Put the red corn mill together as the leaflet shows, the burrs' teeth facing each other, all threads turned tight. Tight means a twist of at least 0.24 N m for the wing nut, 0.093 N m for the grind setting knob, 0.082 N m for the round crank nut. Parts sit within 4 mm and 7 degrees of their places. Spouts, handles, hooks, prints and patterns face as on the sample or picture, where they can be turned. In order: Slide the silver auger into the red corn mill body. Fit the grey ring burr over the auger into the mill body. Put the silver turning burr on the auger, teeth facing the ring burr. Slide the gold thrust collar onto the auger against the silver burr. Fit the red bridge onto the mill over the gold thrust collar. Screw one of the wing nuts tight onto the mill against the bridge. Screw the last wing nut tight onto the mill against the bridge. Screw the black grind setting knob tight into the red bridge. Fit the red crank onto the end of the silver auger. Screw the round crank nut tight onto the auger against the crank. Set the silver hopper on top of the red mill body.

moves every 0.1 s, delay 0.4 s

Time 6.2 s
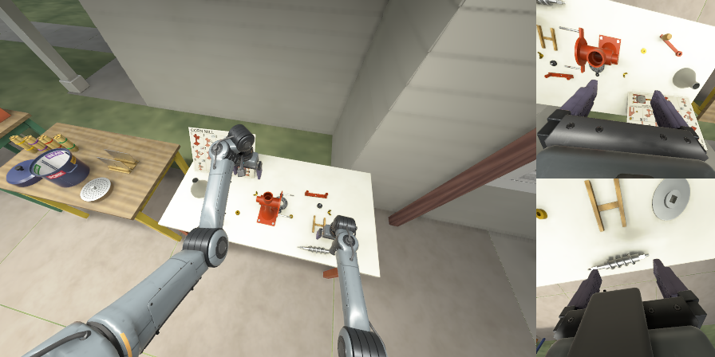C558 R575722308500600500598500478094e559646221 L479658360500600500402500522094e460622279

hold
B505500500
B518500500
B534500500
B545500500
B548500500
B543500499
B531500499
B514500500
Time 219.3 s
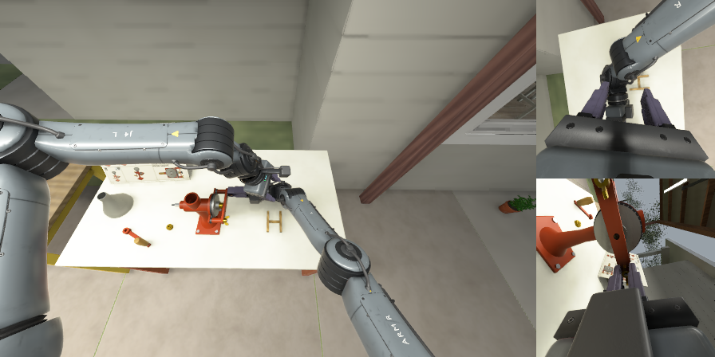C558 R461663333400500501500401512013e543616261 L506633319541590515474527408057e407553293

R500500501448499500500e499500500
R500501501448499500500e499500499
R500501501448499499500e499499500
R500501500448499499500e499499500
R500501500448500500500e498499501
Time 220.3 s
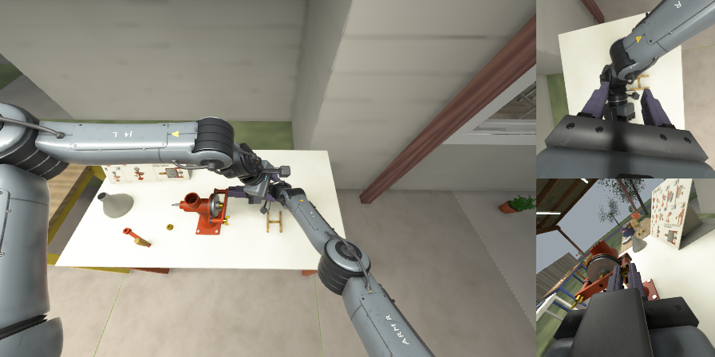C558 R461663333400500501501550586013e543616261 L506633319541590515474527408057e407553293

R500500500448499500500e493497500
R499500500449499500500e492496500
R499500500457499500500
R500500500467499500500e497498500
R500500500481500499500
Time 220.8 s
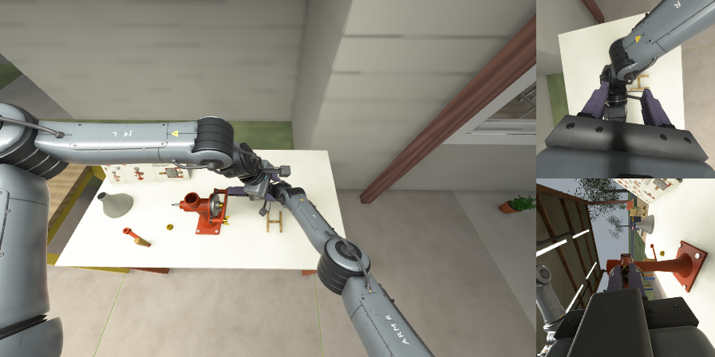C558 R461663333400500501500600506013e543616261 L506632319541590515474527408057e407552293

hold
hold
hold
R500500500500499500530
hold
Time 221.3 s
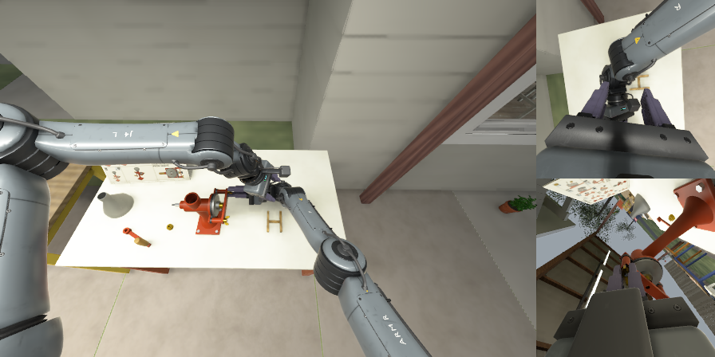C558 R461663333400500501500580440013e542615261 L506633319541590515474527408057e407553294

hold
hold
hold
hold
hold
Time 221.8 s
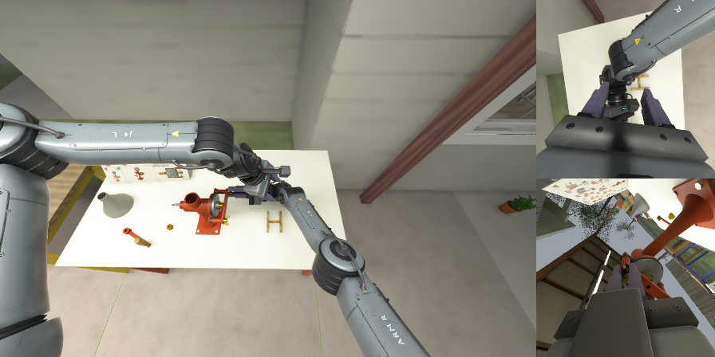C558 R461663333400500500500580439013e540615261 L506633319541590515474527408057e407553293

hold
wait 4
R500500500507500500500
R500500500520500500500
R501500500533500500500
R500500500543500500500
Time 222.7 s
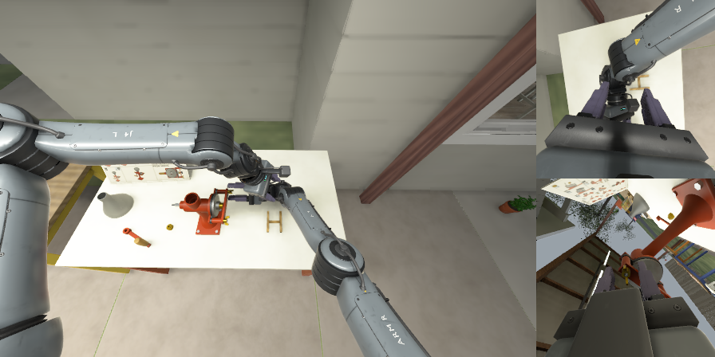C558 R461663333400500500500580440043e540615261 L506633319541590515474527408057e407553293

R500500500549501499500
R500500500550501500500
R501500500550500500500
R499500500551500500500
R500500500551500500500
